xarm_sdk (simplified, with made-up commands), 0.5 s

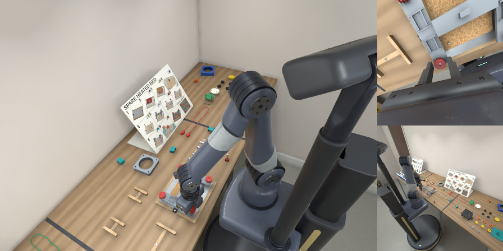R 261 201 880, 1 1 -100, -14 -99 -1, 37. Base. Camera 13 554 1753, 39 -60 -70, -87 -49 -6
arm.set_servo_cartesian([260.7, 200.6, 879.7, -179.5, -0.3, -8.1])
arm.set_gripper_position(284)
base.move(0.0, 0.0, 0.0)

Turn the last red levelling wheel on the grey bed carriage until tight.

arm.set_servo_cartesian([260.5, 201.3, 879.4, -179.9, -0.5, 31.7])
